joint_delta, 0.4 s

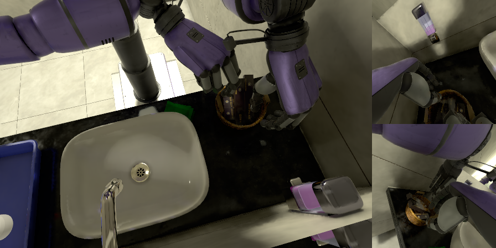R joints 49 -2 -105 98 -10 -70 80, 477 313 130, 29 20 -94, 73 59 35, 39, tips 26 49 218, 42 114 219, 11 114 219, -17 70 115, -37 68 104. L joints -1 4 4 119 -3 -87 20, 617 418 128, -7 -9 -99, -92 -38 10, 30, tips 26 -54 218, 37 -110 220, 7 -110 219, -22 -112 213, -48 -115 191. Torso joints 721. Camera 817 128 714, -36 6 -93, 24 97 -3

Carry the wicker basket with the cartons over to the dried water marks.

R488498498487478520513500t500500500i500500500m500500500r500500500l500500500 L496496497496489515507501t500501500i500500500m500500500r500500500l500500500
